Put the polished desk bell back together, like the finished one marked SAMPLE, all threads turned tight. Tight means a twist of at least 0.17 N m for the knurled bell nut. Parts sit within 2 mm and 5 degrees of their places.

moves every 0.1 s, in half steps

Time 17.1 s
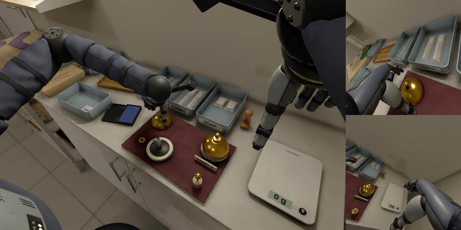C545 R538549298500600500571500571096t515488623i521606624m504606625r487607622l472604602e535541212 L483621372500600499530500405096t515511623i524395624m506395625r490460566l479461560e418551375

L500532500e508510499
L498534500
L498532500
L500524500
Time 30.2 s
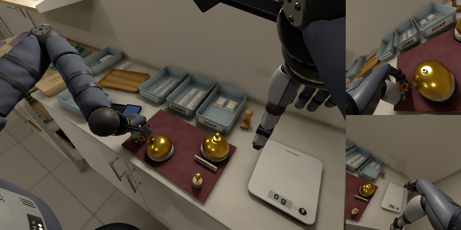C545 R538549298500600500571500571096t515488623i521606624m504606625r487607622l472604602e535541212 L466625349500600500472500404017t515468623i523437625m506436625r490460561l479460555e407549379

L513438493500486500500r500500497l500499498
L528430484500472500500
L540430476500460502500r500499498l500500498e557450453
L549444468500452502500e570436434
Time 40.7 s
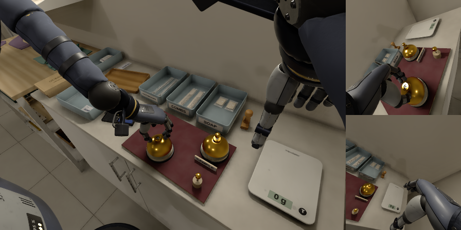C545 R538549298500600500571500571096t515488623i521606624m504606625r487607622l472604602e535541212 L483613339500600500410500457035t515478624i523429625m506428626r490460566l479461560e405513358

L502500496500394500500e568542504
L500502498500388500500e578576525
L498504502500386502500e582570506
L498504502500386502500
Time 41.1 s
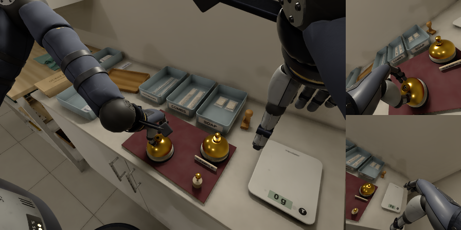C545 R538549298500600500571500571096t515488623i521606624m504606625r487607622l472604602e535541211 L483613339501600500471500404035t515478624i523429625m506428626r490460566l479461560e421525359

L498502496500386502500
L499500494500386502500e560524459
L498500496500396502500
L500502500498438502500
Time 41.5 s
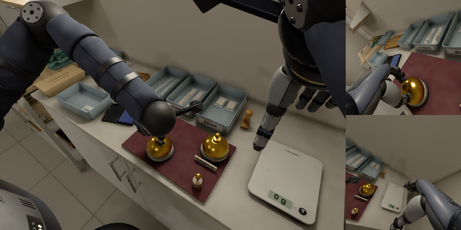C545 R539549297500600500571500571096t515488623i521606624m504606625r487607622l472604602e535541212 L483613338501600501551500414035t515478624i523429625m506428626r490460566l479461560e433530352

L500502500498480502500
L498500500
hold
hold
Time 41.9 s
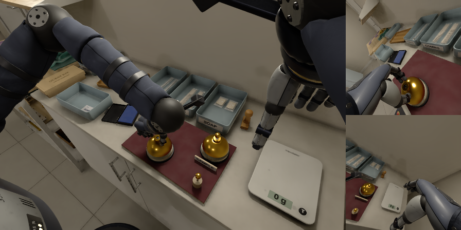C545 R538549298500600500571500571096t515488623i521606624m504606625r487607622l472604602e535541212 L483613338500600500559500419035t515478624i523429625m506428626r490460566l479461560e434531351

Lm500502499
Lt500491500i500508500m500510499
L500500502t500488500i500511500m500512500
Lt500489500i500511500m500510500
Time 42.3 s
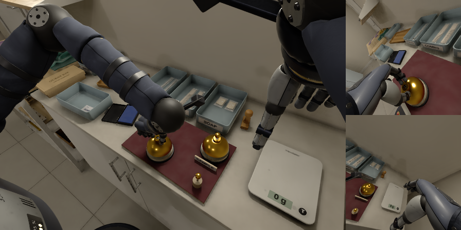C545 R538549298500600500571500571096t515488623i521606624m504606625r487607622l472604602e535541212 L483613339500600500558500419021t515471624i524435625m506436625r490460566l479461560e434531352

Lt500498499i500500499m500500499r500500499l500500499
Lt501492497i499501499m500502498r500500497l500500498
Lt501485495i499504498m499505497l500500497
Li499506498m499507497r500500497l501500497
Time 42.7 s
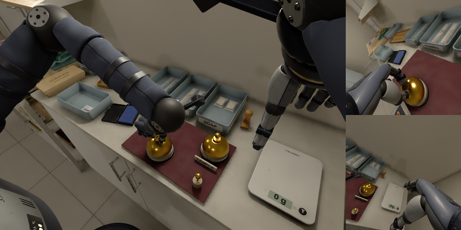C545 R538549298500600500571500571096t515488623i521606624m504606625r487607622l472604602e535541212 L483613339500600500558500419018t515469624i523436625m506436625r490460564l479461558e434532352

Lt501485496i499508498m500508497r500500497
Lm500508497r500500497l501499498
Lr500500497l500500498
Lr500500497l500500498
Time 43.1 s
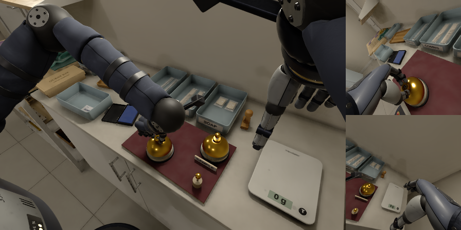C545 R538549298500600500571500571096t515488623i521606624m504606625r487607622l472604602e535541212 L483613339500600500558500419017t515469624i523437625m506437625r490460560l479460555e434532352

L500502500l500500498
L500504500500530500500t501485495r500499498l500499498
L500504500500576500500e472478516
L500502502500606498500
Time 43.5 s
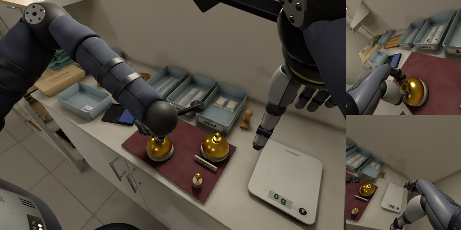C545 R538549298500600500571500571096t515488623i521606624m504606625r487607622l472604602e535541212 L483613339500600500535500406017t515469624i523437625m506437625r490459558l479460552e432529353

L500502502500614500500r499499499l500499499
L500504500500614500500e430508564
L500502500500614500500
L500502500498614500500r500499499l500499499
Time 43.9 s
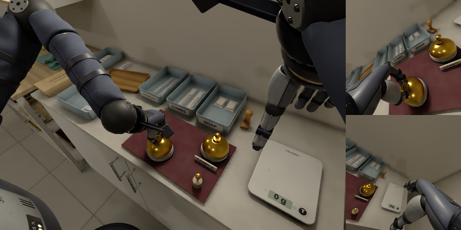C545 R538549298500600500571500571096t515488623i521606624m504606625r487607622l472604602e535541212 L483613339500600500452500412017t515469624i523437625m506438625r490459557l478459552e417529365

L500502500498614500500e403526567
L500502500500606500500
L500502500500594498500e426524537
L500502500498586500500
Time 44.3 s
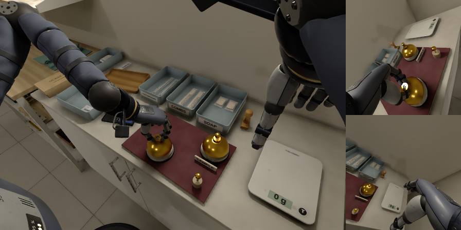C545 R538549298500600500571500571096t515488623i521606624m504606625r487607622l472604602e535541212 L482613339500600501404500473017t515469624i523437625m506438625r490458556l478458551e398534376

L500502500498576500500
L500502500498566500500
L502502500498562500500
L502502498500564500500e491572529
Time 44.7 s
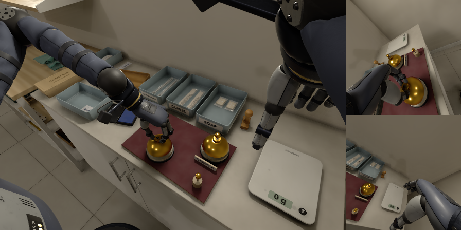C545 R538549298500600500571500571096t515488623i521606624m504606625r487607622l472604602e535541212 L483613339500600500403500526017t515470624i523438625m506438624r490458556l478458551e392539380

L502502498500568500500e497608536
L502502500498572500500e512618527
L500502500498578502500t501483495m500505498r500499500e527612515
L500502500500590502500e552592499
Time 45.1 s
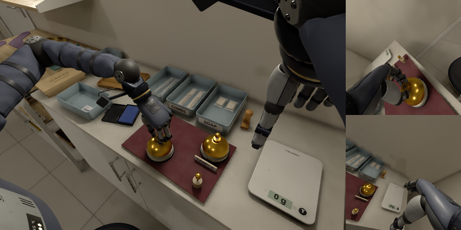C545 R538549298500600500571500571096t515488623i521606624m504606625r487607622l472604602e535541212 L483613339500600500430500572017t516470624i523438625m506438624r490458556l478458551e394562386

L500502498500604502500
L500502498500612502500
L500502498500614502500e598514465
Re500500502 L500502498500616502500e599490455
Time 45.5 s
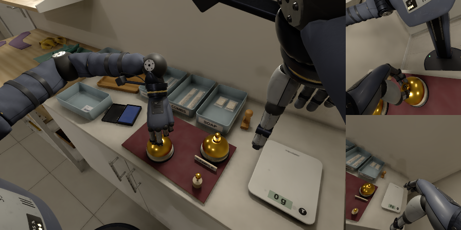C545 R538549298500600500571500571096t515488623i521606624m504606625r487607622l472604602e535541212 L483613339501600500503500600017t516469624i524437625m506438625r490457556l478458551e411571381

L500502498500616502500
L500502496502616502500e590480444
L500502496502616502500t500485496m500506498e576438441
L500502498502616502500e564414438
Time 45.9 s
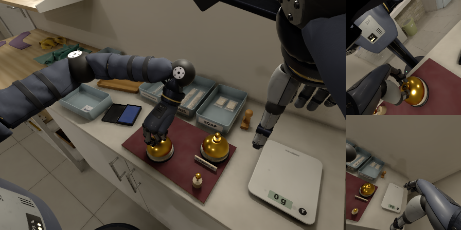C545 R538549298500600500571500571096t515488623i521606624m504606625r487607622l472604602e535541211 L483613339502600499578499562017t516469624i524437625m506438625r490457556l478458551e429564370

L498500498502608502500e547434446
L498500498502568504500
hold
L498502500502504502500
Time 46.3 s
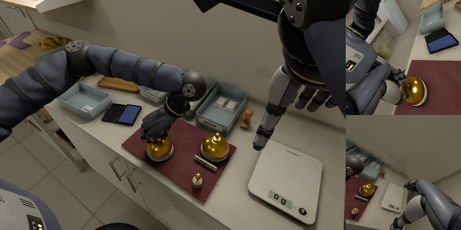C545 R538549298500600500571500571096t515488623i521606624m504606625r487607622l472604602e535541212 L483613339500600499599500516017t516469624i524437625m506438625r490457556l478458551e435556363

hold
Lt499488496i499506498m500505498
L498500500t500496499i500502500m500502500
L498498500t500501500i500499500m500499500
Lt500502500i500498500m500498500
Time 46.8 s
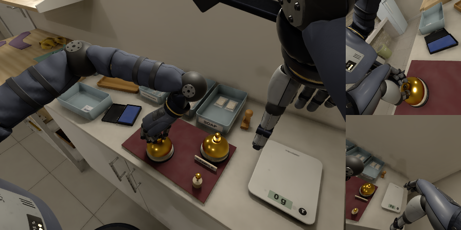C545 R538549298500600500571500571096t515488623i521606624m504606625r487607622l472604602e535541212 L483613339500600500599500515019t516471624i524436625m506437625r490457556l478458551e436555363

L498498498500492500500t500503500i500496500m500497500
L498500498500452500500t500504500i500496500m500496500e485500515
L498500500500410500500t500506500i500494500m500493500r500501502l500502504
L498498502500390500500r500502506l500501503e450504546
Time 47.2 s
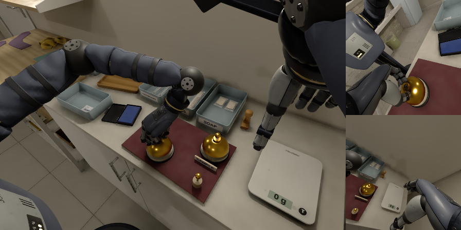C545 R539549298500600500571500571096t515488623i521606624m504606625r487607622l472604602e535541212 L483613338500600500592500539027t515474624i524432625m506433625r490457556l478458551e432556366

L498498502500384500500r500501504l501502505
L498498500500384500500l501500503e421494553
L498500500498384500500r500500502l500500503e409484550
L500498500498384500500l500500502
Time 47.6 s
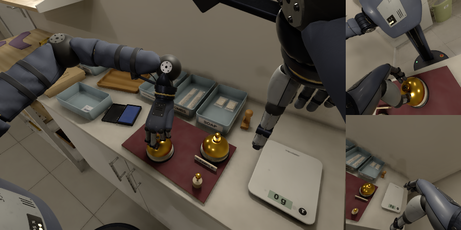C545 R538549298500600500571500571096t515488623i521606624m504606625r487607622l472604602e535541212 L483613339500600501520499598035t515478624i524429625m506428625r490459561l478460557e416555377

L500498500498386500500r500500502e405470533
L498498500500386500500r500500502l500500501
L498498500500386500500r500500502l500500501e424430501
L498498498498396498500r500500502
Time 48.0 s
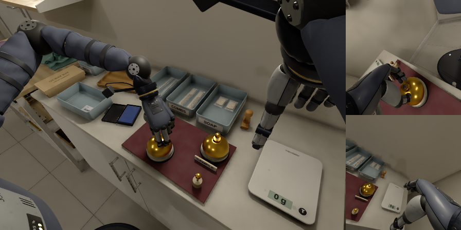C545 R538549298500600500571500571096t515488623i521606624m504606625r487607622l472604602e535541212 L483613339499600501439499579035t515478624i524429625m506428625r490459564l478460558e398544381

L500496496500408498500e478386454
L500498496500424498500r500501501l501501501
L500498498500450498500r500501501
L500498500500470500500
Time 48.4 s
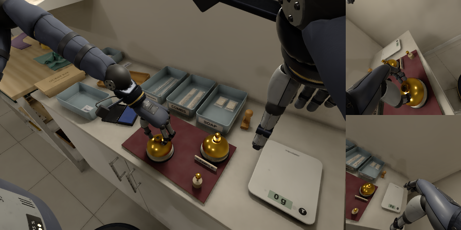C545 R538549298500600500571500571096t515488623i521606624m504606625r487607622l472604602e535541212 L483613338500600500406500535035t515478624i524429625m506428625r490460566l479461559e397522369

L500500502500478500500
L498500502500480500500
L498500502502478500500e521458448
L500500500502478500500e513474463
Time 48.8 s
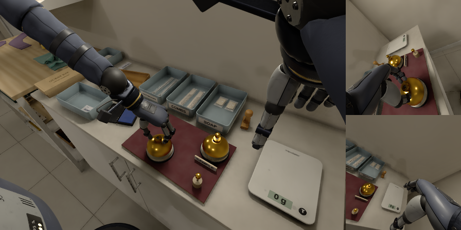C545 R538549298500600500571500571096t515488623i521606624m504606625r487607622l472604602e535541212 L483613339500600500402500519035t515478624i524429625m506428625r490460566l479461560e401512358

L500500498500478500500e508486479
L500500500500478500500e505492488
L500500500500478500500
L500500500500476500500
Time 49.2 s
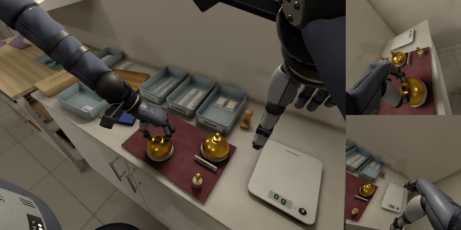C545 R538549298500600500571500571096t515488623i521606624m504606625r487607622l472604602e535541212 L482613338500600500400500503035t515478624i524429625m506428625r490460566l479461560e402511356

L500500500500456500500
L500498500500430500500e515514509
L500498500500412500500
L502500498500402500500e558510479
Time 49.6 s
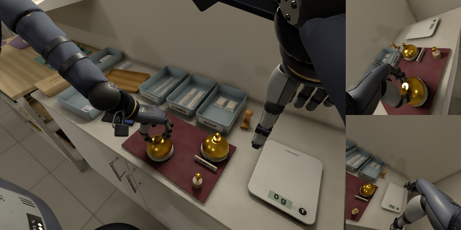C545 R538549298500600500571500571096t515488623i521606624m504606625r487607622l472604602e535541212 L482613339500600500406500465035t515478624i524429625m506428625r490460566l479461560e405513358

L502500498500394500500e568544504
L500502500500388500500e576576523
L498504502500386502500e582570504
L498504500500386502500
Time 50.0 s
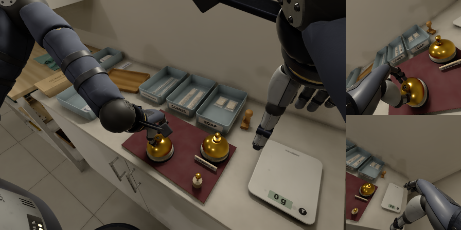C545 R538549298500600500571500571096t515488623i521606624m504606625r487607622l472604602e535541212 L483613339501600500470500404035t515478624i524429625m506428625r490460566l479461560e421525360

L498500496500386502500
L499500494500386502500
L498502498500396502500e547524470
L500502500498438502500
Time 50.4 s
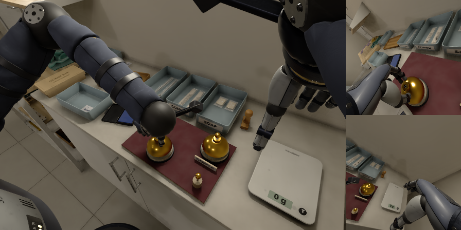C545 R539549297500600500571500571096t515488623i521606624m504606625r487607622l472604602e535541212 L483613338500600501551500414035t515478624i524429625m506428625r490460566l479461560e433531352

L500502500498480502500
hold
L498498498500500500500
hold
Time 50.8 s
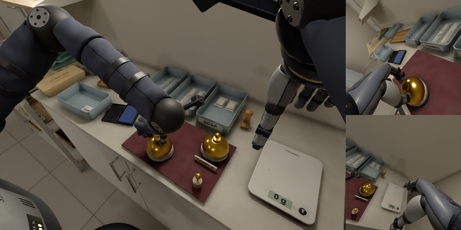C545 R538549298500600500571500571096t515488623i521606624m504606625r487607622l472604602e535541212 L482613338500600500559500419035t515478624i524429625m506428625r490460566l479461560e435532352

L500500500t500495500i500504500m500504500
L500500502t500488500i500511500m500511500
Li500511500m500511500
Lt500498500i500501500m500501500
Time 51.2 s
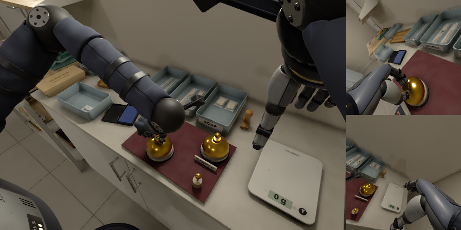C545 R538549298500600500571500571096t515488623i521606624m504606625r487607622l472604602e535541212 L483613339500600500558500419019t515471625i524436626m506437626r490460566l479461560e434532352

Lt500493498i499502499m500501499r500500498l500500499
Lt501486495i499505497m500504497r500500497l500500497
Lt501484495i499507498m500506497r500500497l501500497
Lt501484495i499509498m500507497r500500497l501499497
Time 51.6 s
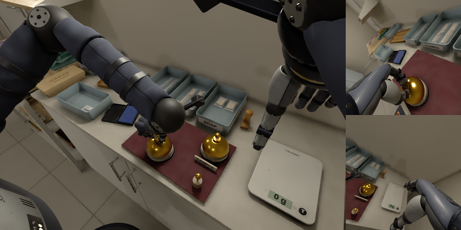C545 R539549298500600500571500571096t515488623i521606624m504606625r487607622l472604602e535541212 L483613338500600500558500419017t516469624i524436625m506437624r490460563l479461557e434532352

Lr500500497
Lm500507498r500500497l500500498
Lr500500497l500500498
L500502500
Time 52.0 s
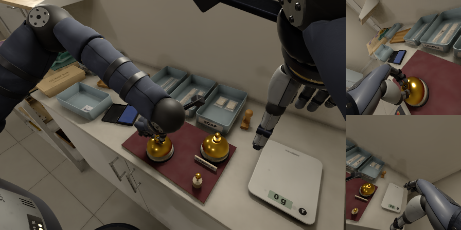C545 R538549298500600500571500571096t515488623i521606624m504606625r487607622l472604602e535541212 L483613338500600500559500419017t516469624i524437625m506438625r490460559l479460554e434532352

L500504500500512500500r500499497l500499498
L500504502500552500500
L500504502500594500500e462476523
L500504502500612500500r499499499l500499499
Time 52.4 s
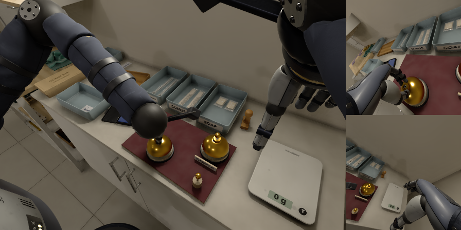C545 R538549298500600500571500571096t515488623i521606624m504606625r487607622l472604602e535541212 L483613339500600500525500403017t515469624i524437625m506438625r490459557l479460552e430529354

L500502502498616500500e436482544
L500502500498616500500
L500504500500616498500r500499499l500499499e414504562
L500504500500614498500
